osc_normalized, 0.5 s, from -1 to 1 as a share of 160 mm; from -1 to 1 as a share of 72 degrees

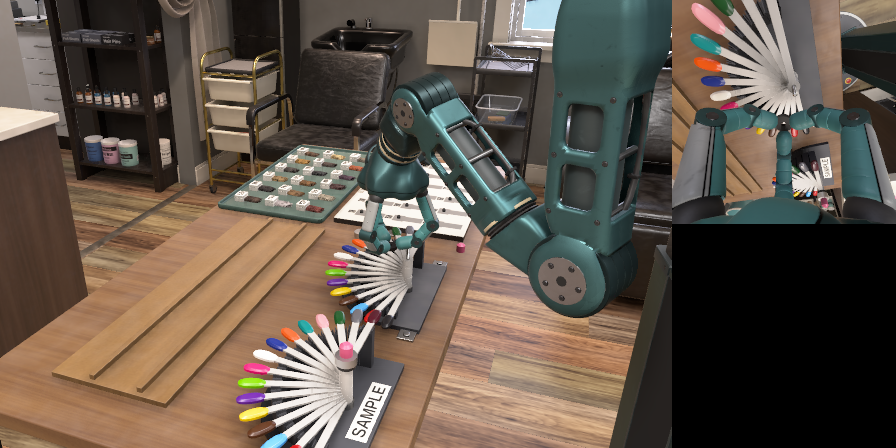R 274 -171 990, 1 0 -100, -54 84 0, 16, tips 0 -17 136, 14 8 136, -14 8 136. Base. Camera 208 641 1401, 16 -90 -42, -98 -18 0

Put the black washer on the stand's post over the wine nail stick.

[-0.123, -0.108, -0.001, 0.003, 0.002, -0.025, 0.98, 0.000, 0.000, 0.000, 0.008, -0.009, -0.001, 0.000, -0.006, -0.004, 0.000, 0.000, 0.000]
